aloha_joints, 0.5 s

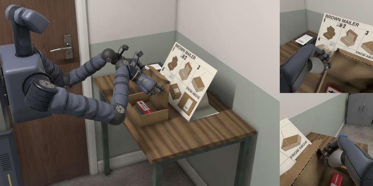R joints 61 6 -63 84 -2 -109 140, 664 -44 177, 70 14 -70, 21 -98 1, 2, tips 22 40 124, 25 61 127, 5 53 126, -10 43 55, -22 42 51. L joints 35 19 -25 107 8 -80 87, 654 145 178, 48 -52 -71, -74 -67 -1, 2, tips 19 -40 125, 25 -60 127, 7 -54 126, -10 -43 56, -22 -42 51. Torso joints 650. Base. Camera -78 -1608 1140, 33 81 -49, 93 -38 0
[0.616, 0.335, -0.432, 1.865, 0.141, -1.390, 1.515, 0.02, 0.019, -0.040, 0.125, 0.025, -0.060, 0.127, 0.007, -0.054, 0.126, -0.010, -0.043, 0.056, -0.022, -0.042, 0.051, 1.064, 0.097, -1.104, 1.474, -0.041, -1.904, 2.439, 0.02, 0.022, 0.040, 0.124, 0.025, 0.061, 0.127, 0.005, 0.053, 0.126, -0.010, 0.043, 0.055, -0.022, 0.042, 0.051, 0.650, 0.000, 0.000, 0.000]

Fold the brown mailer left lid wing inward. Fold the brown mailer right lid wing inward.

[0.624, 0.258, -0.470, 1.857, 0.003, -1.465, 1.606, 0.00, 0.017, -0.059, 0.117, 0.022, -0.047, 0.123, 0.005, -0.044, 0.121, -0.010, -0.043, 0.056, -0.022, -0.042, 0.051, 1.042, 0.194, -1.096, 1.600, 0.031, -1.786, 2.350, 0.00, 0.014, 0.051, 0.120, 0.022, 0.045, 0.122, 0.005, 0.042, 0.120, -0.010, 0.043, 0.055, -0.022, 0.042, 0.051, 0.650, 0.000, 0.000, 0.000]
